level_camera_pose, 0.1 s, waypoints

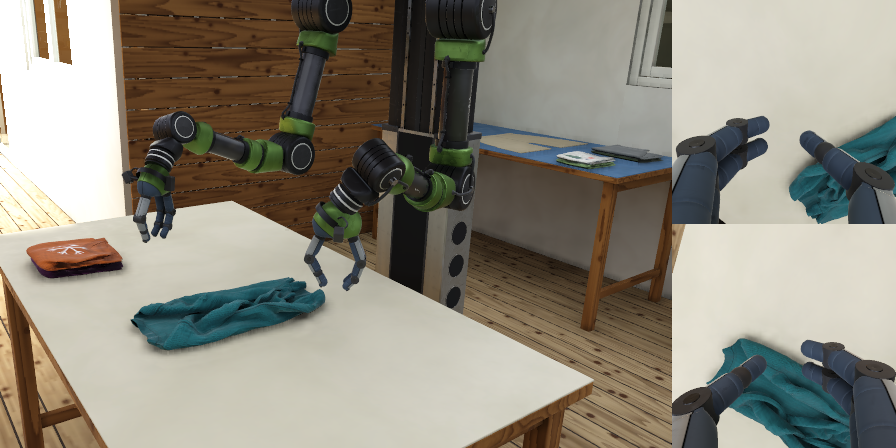R -392 446 1326, -7 100 -6, 31 8 95, 32, tips 0 -25 145, 12 24 147, -12 24 147. L 13 456 1110, 0 100 0, -100 0 6, 29, tips 0 24 146, 12 -22 147, -12 -22 147. Base. Camera 609, 1 30 95, 100 -3 0
R402612581493600494531508595032t500500500i500500500m500500500 L503614528500600500400500506029t500500500i500500500m500500500 B500500500

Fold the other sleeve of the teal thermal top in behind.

R402611581493600493530508595032m500500501 L502615535499600500401499515032t500502500i500498501m500498500
